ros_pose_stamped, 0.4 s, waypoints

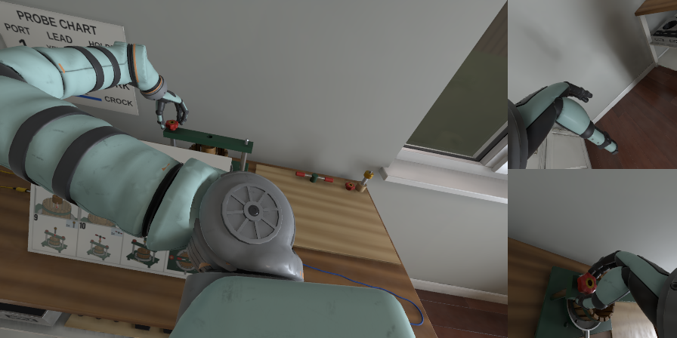R 331 -655 1010, 1 1 -100, -52 -86 -1, 43, tips 12 11 104, 17 67 106, 4 67 105. L 396 398 1072, 0 0 -100, -100 0 0, 81, tips 13 10 103, 18 -89 104, 3 -89 105. Base. Head -85 38. Camera 88 -85 1344, -4 -79 -62, -98 -9 17
right_pose: {position: {x: 0.3313, y: -0.6549, z: 1.0097}, orientation: {x: -0.963, y: 0.268, z: -0.002, w: 0.005}}
right_gripper: {position: 0.0433}
right_thumb: {thumb_x: 0.0122, thumb_y: 0.0114, thumb_z: 0.1043}
right_index: {index_x: 0.0173, index_y: 0.0671, index_z: 0.1057}
right_middle: {middle_x: 0.0037, middle_y: 0.0675, middle_z: 0.1054}
left_pose: {position: {x: 0.3963, y: 0.3977, z: 1.0718}, orientation: {x: 0.707, y: -0.707, z: -0.001, w: 0.002}}
left_gripper: {position: 0.0806}
left_thumb: {thumb_x: 0.0127, thumb_y: 0.0103, thumb_z: 0.1033}
left_index: {index_x: 0.0178, index_y: -0.0890, index_z: 0.1043}
left_middle: {middle_x: 0.0035, middle_y: -0.0895, middle_z: 0.1053}
base: {forward: 0.0000, left: 0.0000, turn_left: 0.000}
head: {pan: -1.483, tilt: 0.663}

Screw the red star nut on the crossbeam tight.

right_pose: {position: {x: 0.3294, y: -0.6554, z: 1.0100}, orientation: {x: -0.991, y: -0.133, z: 0.000, w: 0.002}}
right_gripper: {position: 0.0445}
right_thumb: {thumb_x: 0.0119, thumb_y: 0.0115, thumb_z: 0.1044}
right_index: {index_x: 0.0173, index_y: 0.0670, index_z: 0.1057}
right_middle: {middle_x: 0.0028, middle_y: 0.0672, middle_z: 0.1054}
left_pose: {position: {x: 0.3959, y: 0.3973, z: 1.0721}, orientation: {x: 0.707, y: -0.707, z: 0.000, w: 0.000}}
base: {forward: -0.0002, left: 0.0000, turn_left: 0.000}
head: {pan: -1.482, tilt: 0.663}
